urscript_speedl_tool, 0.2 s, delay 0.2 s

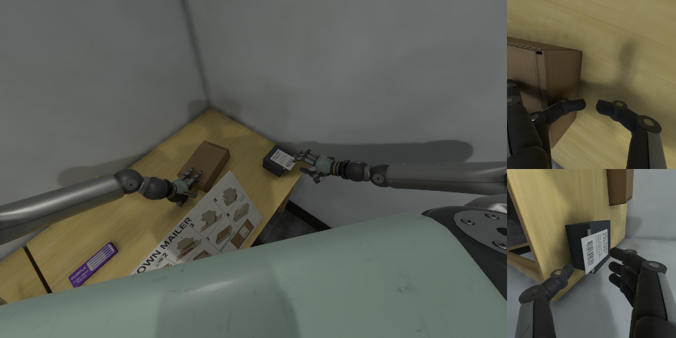R 218 649 433, -68 54 49, -42 -84 33, 54, tips 0 -37 145, 23 35 147, 0 34 147, -23 35 147. L -297 722 322, 13 93 35, -31 37 -87, 13, tips 0 15 128, 23 -103 129, 0 -16 131, -23 -104 128. Base. Head -12 58. Camera 1538, 0 85 53, 100 0 0

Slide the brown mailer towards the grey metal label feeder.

speedl(in_tool([0.003, -0.005, -0.003, -0.01, -0.02, -0.03]), a=5) # right
rq_move(167) # right
set_thumb([0.000, 0.007, 0.000]) # right
set_index([0.000, -0.015, 0.000]) # right
set_middle([0.000, -0.015, 0.000]) # right
set_ring([0.000, -0.015, 0.000]) # right
speedl(in_tool([0.000, 0.001, -0.001, 0.00, 0.00, 0.00]), a=5) # left
rq_move(229) # left
set_thumb([0.000, 0.000, 0.000]) # left
set_index([0.000, 0.000, 0.000]) # left
set_middle([0.000, 0.007, -0.001]) # left
set_ring([0.000, 0.016, 0.016]) # left
set_base([0.000, 0.000, 0.00])
set_head([0.00, 0.00])
